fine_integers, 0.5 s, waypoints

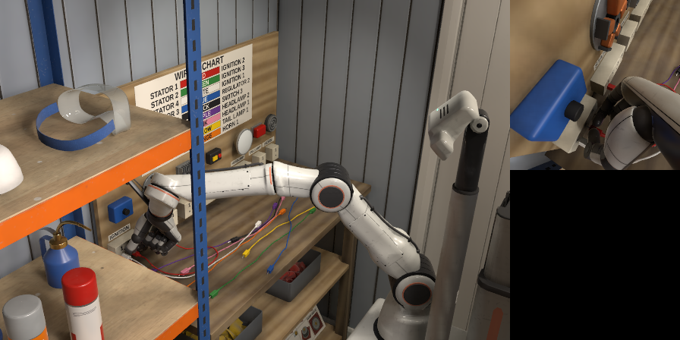R 763 318 52, 41 43 -80, 16 -90 -40, 0, tips 24 53 156, 26 80 156, 9 64 89, -14 61 80, -31 60 72. Base. Camera -291 1284 1011, 50 -74 -45, -83 -56 1
76256,31772,5182,-26263,-899,-6185,0,2446,5265,15553,2585,7976,15626,933,6438,8863,-1434,6115,7956,-3116,5988,7204,0,0,0

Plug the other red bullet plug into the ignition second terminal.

77377,31833,5066,-26252,-947,-6223,0,2795,7425,14294,3038,6032,14489,934,6436,8874,-1451,6127,7937,-3071,5973,7146,-12,-3,-1
